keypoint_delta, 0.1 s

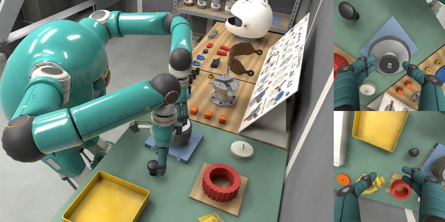R 12 593 520, 0 100 1, -1 -1 100, 55, tips 0 -37 145, 12 36 146, -12 36 146. L 65 667 793, 1 100 1, -27 -1 96, 58, tips 0 38 145, 12 -37 147, -12 -37 147. Base. Camera 800, 3 63 78, 100 -4 0

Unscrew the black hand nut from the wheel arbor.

R500500500500500496500500505t500500500i500500500m500500500 L500500500499500504500500495i500500500m500500500 B500500500
